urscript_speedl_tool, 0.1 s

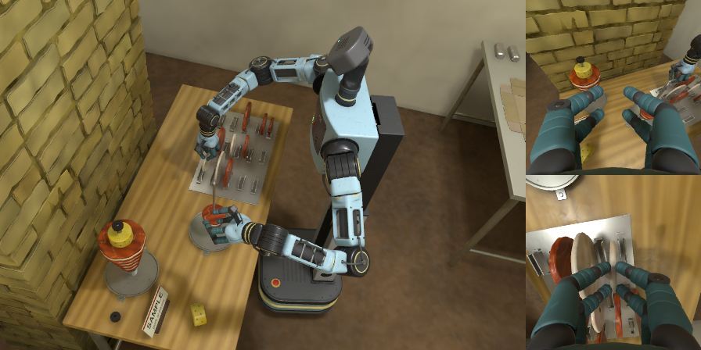R -91 1380 1172, -1 100 0, -94 -1 35, 4, tips 19 -10 130, 19 10 130, -19 10 130, -19 -9 130. L -33 1091 669, -73 48 49, 56 0 83, 26, tips 19 21 131, 19 -21 131, -19 -21 131, -19 21 131. Base. Camera 1531, 8 78 62, 99 -10 0

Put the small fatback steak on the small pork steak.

speedl(in_tool([0.031, -0.028, -0.083, -0.26, 0.23, -0.18]), a=5) # right
rq_move(255) # right
set_thumb([0.000, 0.000, 0.000]) # right
set_index([0.000, 0.000, 0.000]) # right
set_middle([0.000, 0.000, 0.000]) # right
set_ring([0.000, 0.000, 0.000]) # right
speedl(in_tool([0.000, 0.000, 0.000, 0.00, 0.00, 0.00]), a=5) # left
rq_move(196) # left
set_thumb([0.000, 0.000, 0.000]) # left
set_index([0.000, 0.000, 0.000]) # left
set_middle([0.000, 0.000, 0.000]) # left
set_ring([0.000, 0.000, 0.000]) # left
set_base([0.000, 0.000, 0.00])
